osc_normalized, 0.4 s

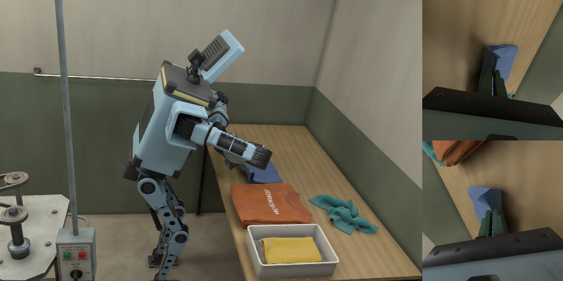R 394 -90 869, 72 3 -70, -70 -2 -72, 4. L 392 95 866, 72 -1 -70, 70 0 72, 5. Base. Camera -202 -1791 1981, 19 86 -47, 98 -16 11

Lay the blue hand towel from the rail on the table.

[-0.141, -0.005, -0.117, 0.010, -0.013, 0.005, 1.00, -0.138, -0.005, -0.119, -0.012, -0.011, 0.000, 1.00, 0.000, 0.000, 0.000]
